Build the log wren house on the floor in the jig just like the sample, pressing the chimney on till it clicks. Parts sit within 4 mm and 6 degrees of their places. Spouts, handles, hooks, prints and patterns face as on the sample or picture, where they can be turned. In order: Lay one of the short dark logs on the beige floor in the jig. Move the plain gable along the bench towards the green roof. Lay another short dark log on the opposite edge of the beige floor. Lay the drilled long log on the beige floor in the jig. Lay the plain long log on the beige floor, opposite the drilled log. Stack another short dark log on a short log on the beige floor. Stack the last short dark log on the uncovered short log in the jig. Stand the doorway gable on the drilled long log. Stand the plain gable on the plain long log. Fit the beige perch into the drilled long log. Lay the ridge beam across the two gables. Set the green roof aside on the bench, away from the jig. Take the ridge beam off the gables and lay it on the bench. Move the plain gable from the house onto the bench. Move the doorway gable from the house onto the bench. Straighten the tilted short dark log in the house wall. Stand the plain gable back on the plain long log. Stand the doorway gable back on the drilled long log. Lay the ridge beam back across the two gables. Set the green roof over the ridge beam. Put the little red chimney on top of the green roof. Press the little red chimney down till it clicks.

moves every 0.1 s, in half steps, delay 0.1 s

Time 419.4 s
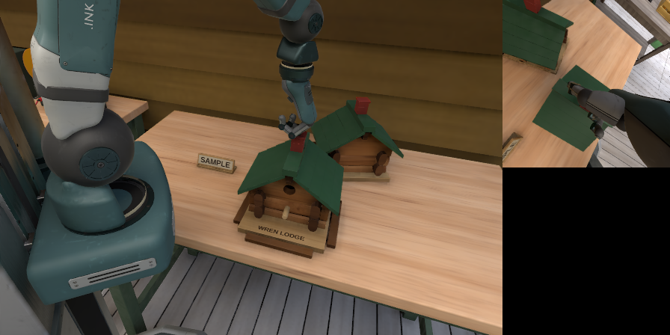C536 R519590400448580528572560464000t584570583i522548571m506534582e463481351

R496528500
R496532502
R502502502500500500500
hold
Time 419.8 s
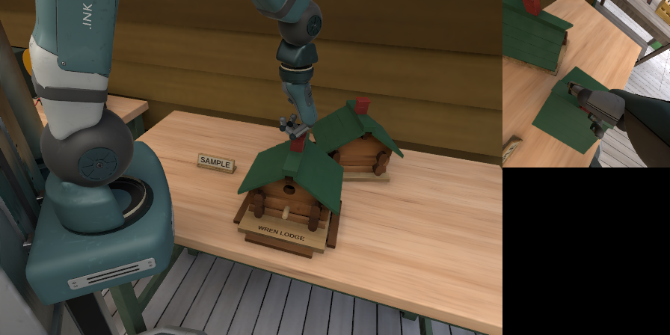C536 R520590400449581529573559465000t584570583i522546569m506534582e463481351

hold
hold
hold
hold
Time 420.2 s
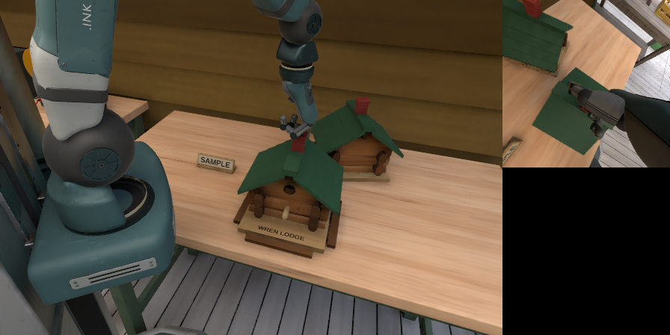C536 R520590400450581530573558465000t584570583i522549572m506534582e462481350

R496496502
R494486502
R492470504
R492454502
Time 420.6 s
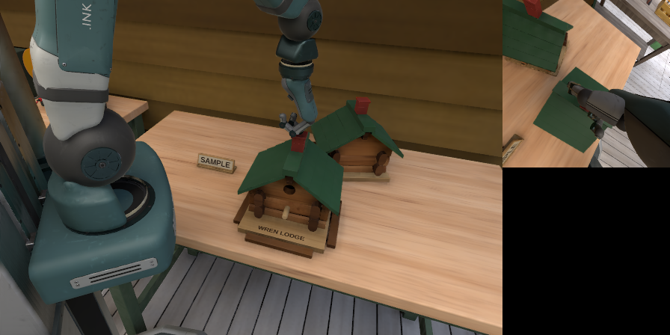C536 R519587400449581529573559465000t584570583i522550573m506534582e460481349

R494444498
R494442494
R489448479498500502500
R478460459
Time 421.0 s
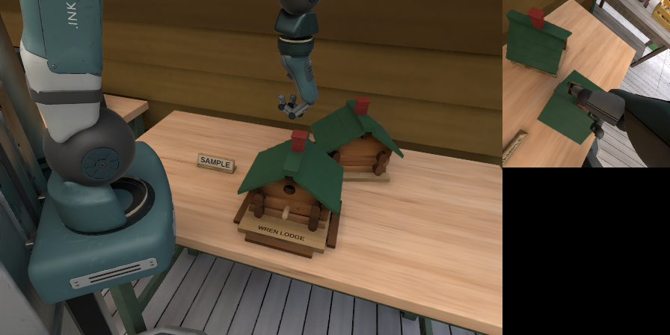C536 R518576399449581529573559464000t584570583i522550573m506534582e456480346

R467478436498500502500
R458490418498500502500
R454498410498500504500
R454500408498500504500
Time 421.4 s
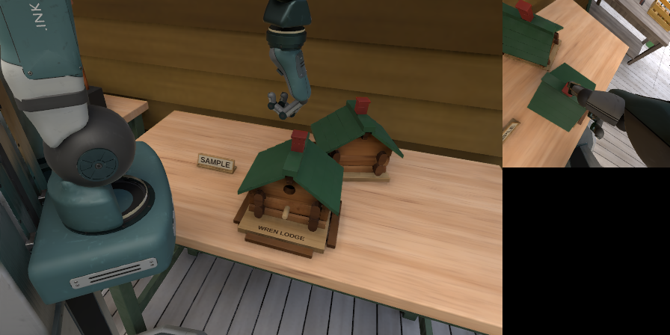C536 R510572385448580528572559464000t584570583i522550573m506534582e445479339

R456502412498498504500
R465502428498498504500
R482502461
R495502488
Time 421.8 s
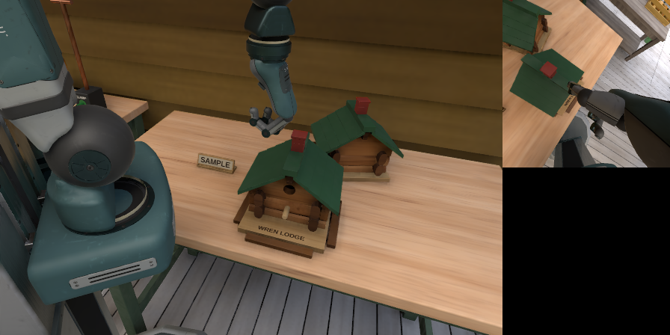C536 R502572369446580528571560463000t584570583i522550573m506534582e431481334

hold
hold
hold
hold
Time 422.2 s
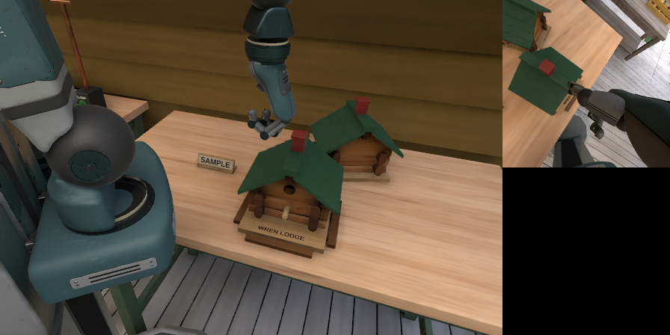C536 R502572368446579527570561463000t584570583i522550573m506534582e430481334

hold
hold
hold
hold
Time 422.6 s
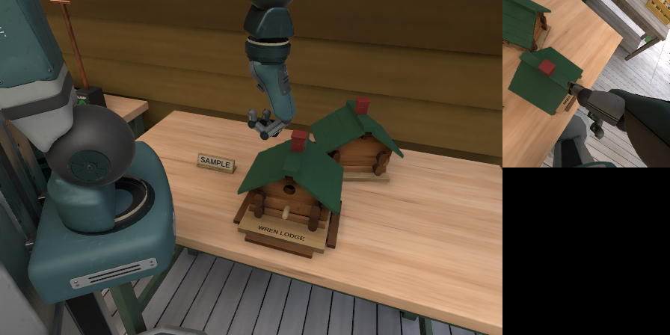C536 R502572369446579527570561463000t584570583i522550573m506534582e430481334

hold
hold
hold
hold
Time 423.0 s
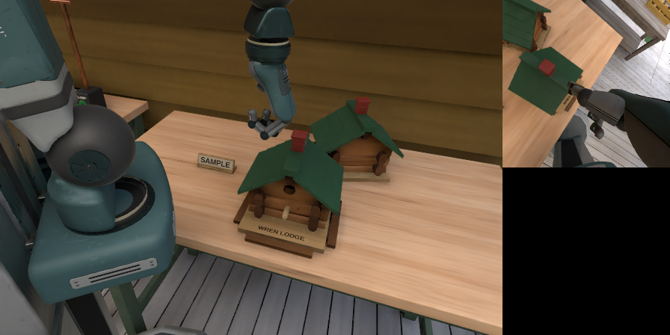C536 R502572369446579527570561463000t584570583i522550573m506534582e430481334

done
